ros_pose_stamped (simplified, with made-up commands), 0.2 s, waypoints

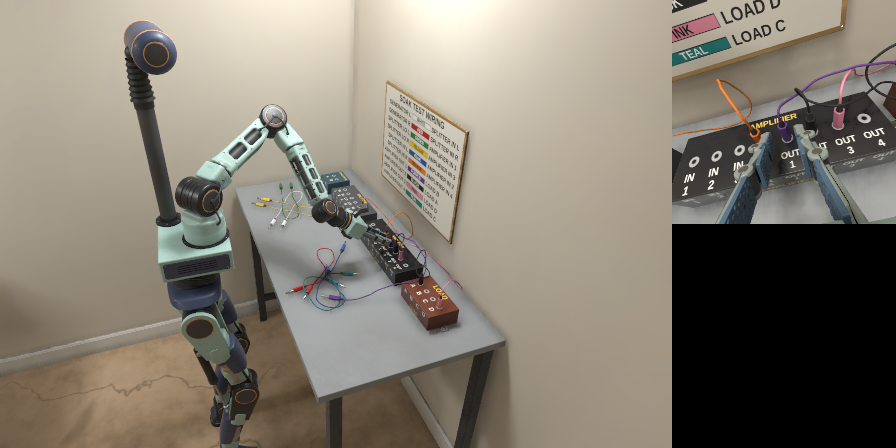R 648 -16 104, 81 5 -59, 5 -100 -1, 30. Base. Camera 41 -1360 1098, 25 80 -54, 95 -30 0
pose: {position: {x: 0.6476, y: -0.0159, z: 0.1041}, orientation: {x: -0.891, y: -0.018, z: -0.454, w: 0.017}}
gripper: {position: 0.0302}
base: {forward: 0.0000, left: 0.0000, turn_left: 0.000}

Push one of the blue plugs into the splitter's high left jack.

pose: {position: {x: 0.6264, y: -0.0165, z: 0.1231}, orientation: {x: -0.905, y: 0.029, z: -0.423, w: 0.032}}
gripper: {position: 0.0332}
base: {forward: 0.0000, left: -0.0001, turn_left: 0.000}
